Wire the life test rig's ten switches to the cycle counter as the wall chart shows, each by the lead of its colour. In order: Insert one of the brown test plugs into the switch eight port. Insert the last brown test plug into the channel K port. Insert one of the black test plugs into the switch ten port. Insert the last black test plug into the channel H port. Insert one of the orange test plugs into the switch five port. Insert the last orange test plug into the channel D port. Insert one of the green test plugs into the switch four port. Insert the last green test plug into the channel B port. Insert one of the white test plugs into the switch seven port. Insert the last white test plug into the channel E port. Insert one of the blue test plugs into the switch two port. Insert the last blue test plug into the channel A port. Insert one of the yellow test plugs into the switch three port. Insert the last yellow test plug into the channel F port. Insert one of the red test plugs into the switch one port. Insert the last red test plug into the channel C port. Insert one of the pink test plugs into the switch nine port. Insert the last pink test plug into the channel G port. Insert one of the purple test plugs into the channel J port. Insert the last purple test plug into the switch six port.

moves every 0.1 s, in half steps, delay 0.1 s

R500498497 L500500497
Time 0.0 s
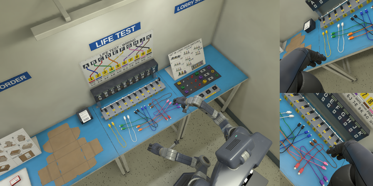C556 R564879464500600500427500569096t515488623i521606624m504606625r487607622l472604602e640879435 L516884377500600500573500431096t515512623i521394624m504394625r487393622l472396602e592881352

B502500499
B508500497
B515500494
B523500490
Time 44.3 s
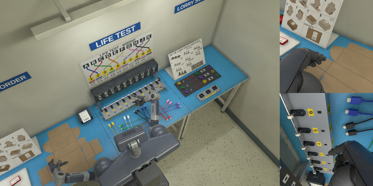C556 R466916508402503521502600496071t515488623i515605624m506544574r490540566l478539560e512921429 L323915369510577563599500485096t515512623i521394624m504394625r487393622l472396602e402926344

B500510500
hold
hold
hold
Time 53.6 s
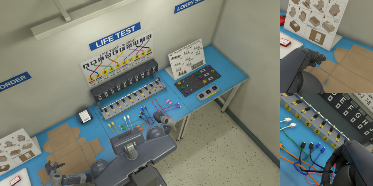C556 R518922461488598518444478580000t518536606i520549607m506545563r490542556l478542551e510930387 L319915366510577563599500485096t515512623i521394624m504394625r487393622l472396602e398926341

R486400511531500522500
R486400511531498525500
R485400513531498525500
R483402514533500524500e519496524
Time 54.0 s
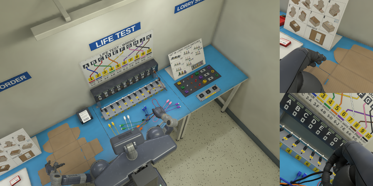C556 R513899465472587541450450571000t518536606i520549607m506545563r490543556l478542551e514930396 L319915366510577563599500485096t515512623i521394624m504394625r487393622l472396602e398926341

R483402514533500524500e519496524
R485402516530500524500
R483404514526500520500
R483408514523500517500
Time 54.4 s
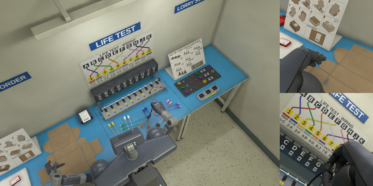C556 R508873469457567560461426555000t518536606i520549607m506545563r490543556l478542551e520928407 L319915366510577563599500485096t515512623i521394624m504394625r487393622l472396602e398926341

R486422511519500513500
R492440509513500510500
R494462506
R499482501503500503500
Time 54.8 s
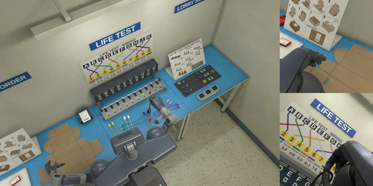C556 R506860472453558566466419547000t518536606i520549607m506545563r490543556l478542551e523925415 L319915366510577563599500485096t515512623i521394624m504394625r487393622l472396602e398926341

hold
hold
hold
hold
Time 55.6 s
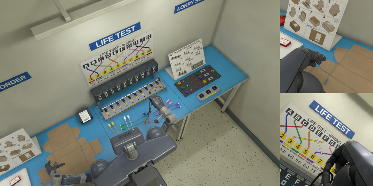C556 R505859472453557567467418547000t518536606i520549607m506545563r490543556l478542551e524925417 L319915366510577563599500485096t515512623i521394624m504394625r487393622l472396602e398926341

hold
hold
hold
hold
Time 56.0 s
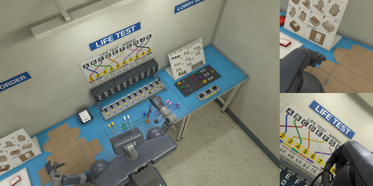C556 R505859472453557567467418547000t518536606i520549607m506545563r490543556l478542551e524925417 L319915366510577563599500485096t515512623i521394624m504394625r487393622l472396602e398926341

hold
hold
hold
hold
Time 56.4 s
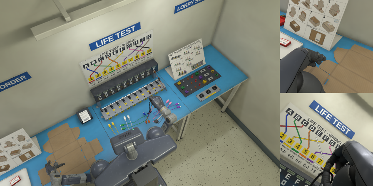C556 R505859472453557567467418547000t518536606i520549607m506545563r490543556l478542551e524925417 L319915366510577563599500485096t515512623i521394624m504394625r487393622l472396602e398926341

hold
hold
R501550499
R501602499
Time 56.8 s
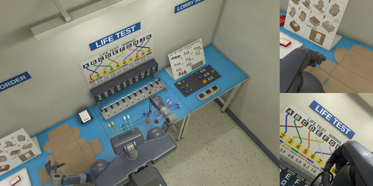C556 R505860472453557567467418546000t518536606i520549607m506545563r490543556l478542551e524925417 L319915366510577563599500485096t515512623i521394624m504394625r487393622l472396602e398926341

R500618497
R501602496
R503558497
R503500500
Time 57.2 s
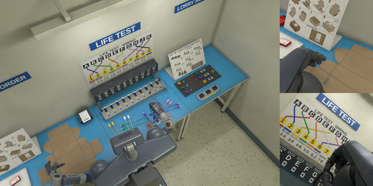C556 R505884472452557567467418547000t518536606i520549607m506545563r490543556l478542551e509930384 L319915366510577563599500485096t515512623i521394624m504394625r487393622l472396602e398926341

R503436503
R503390500
R503376497e579470659
R503440497e550482569
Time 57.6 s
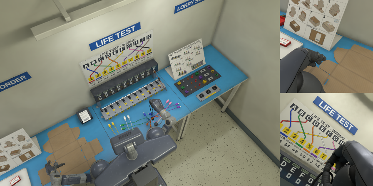C556 R505867472452557567467418547000t518536606i520549607m506545563r490543556l478542551e515930401 L319915367510577563599500485096t515512623i521394624m504394625r487393622l472396602e398926341

R503542497e477516435
R501602496e428530362
R499612496
R501576499
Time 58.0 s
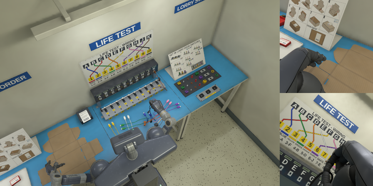C556 R505877472452557567467418547000t518536606i520549607m506545563r490543556l478542551e514930396 L319915366510577563599500485096t515512623i521394624m504394625r487393622l472396602e398926341

R503526500
R503464500
R503410500
R504386499
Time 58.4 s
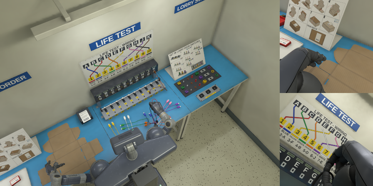C556 R505878472452557567467418547000t518536606i520549607m506545563r490543556l478542551e511930388 L319915366510577563599500485096t515512623i521394624m504394625r487393622l472396602e398926341

R503398497
R501482499
R501574499
R501612496
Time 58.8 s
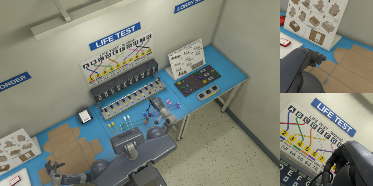C556 R506867473453558567467418547000t518536606i520549607m506545563r490543556l478542551e521927410 L319915367510577563599500485096t515512623i521394624m504394625r487393622l472396602e398926341

R500602494
R501558499
R503502500
R503440500
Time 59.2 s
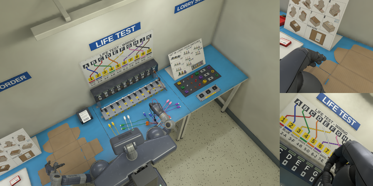C556 R505884472452557567467418547000t518536606i520549607m506545563r490543556l478542551e509930384 L319915366510577563599500485096t515512623i521394624m504394625r487393622l472396602e398926341

R503398500
R503382500e579476651
R503404497500502500500
R503452494
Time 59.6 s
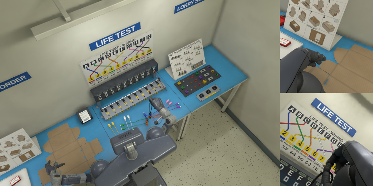C556 R505862473453557567467418547000t518536606i520549607m506545563r490543556l478542551e521928408 L319915367510577563599500485096t515512623i521394624m504394625r487393622l472396602e398926341

hold
R500498497
hold
hold
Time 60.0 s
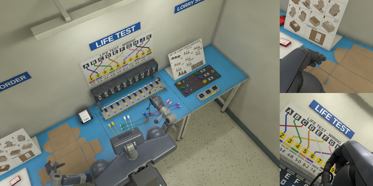C556 R505859472453557567467418547000t518536606i520549607m506545563r490543556l478542551e525925415 L319915366510577563599500485096t515512623i521394624m504394625r487393622l472396602e398926341

hold
hold
hold
hold
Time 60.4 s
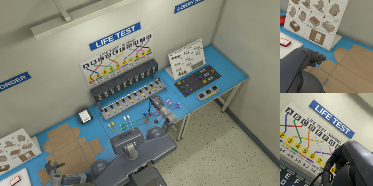C556 R505859472453557567467418547000t518536606i520549607m506545563r490543556l478542551e525925415 L319915366510577563599500485096t515512623i521394624m504394625r487393622l472396602e398926341

hold
hold
hold
hold
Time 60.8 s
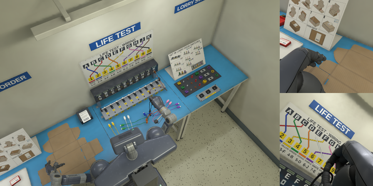C556 R505859472453557567467418547000t518536606i520549607m506545563r490543556l478542551e525925415 L319915366510577563599500485096t515512623i521394624m504394625r487393622l472396602e398926341

hold
hold
hold
hold
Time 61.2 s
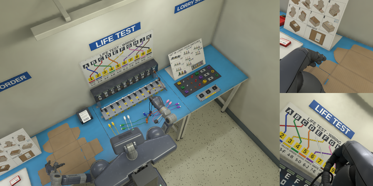C556 R505859472453557567467418547000t518536606i520549607m506545563r490543556l478542551e525925415 L319915366510577563599500485096t515512623i521394624m504394625r487393622l472396602e398926341

hold
hold
hold
hold
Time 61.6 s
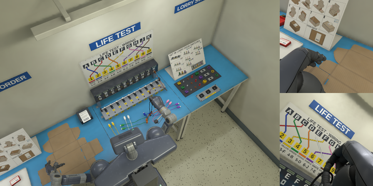C556 R505859472453557567467418547000t518536606i520549607m506545563r490543556l478542551e525925415 L319915366510577563599500485096t515512623i521394624m504394625r487393622l472396602e398926341

hold
hold
hold
hold
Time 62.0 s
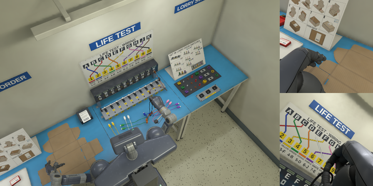C556 R505859472453557567467418547000t518536606i520549607m506545563r490543556l478542551e525925415 L319915366510577563599500485096t515512623i521394624m504394625r487393622l472396602e398926341

hold
hold
hold
hold
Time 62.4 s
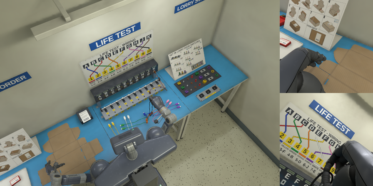C556 R505859472453557567467418547000t518536606i520549607m506545563r490543556l478542551e525925415 L319915366510577563599500485096t515512623i521394624m504394625r487393622l472396602e398926341

hold
hold
hold
hold
R503490500
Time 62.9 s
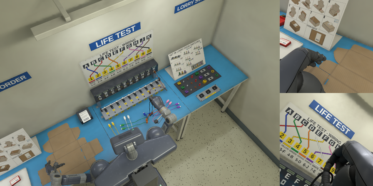C556 R505859472453557567467418547000t518536606i520549607m506545563r490543556l478542551e525925415 L319915366510577563599500485096t515512623i521394624m504394625r487393622l472396602e398926341

R501480501
R501470504
R503458506
R501440507
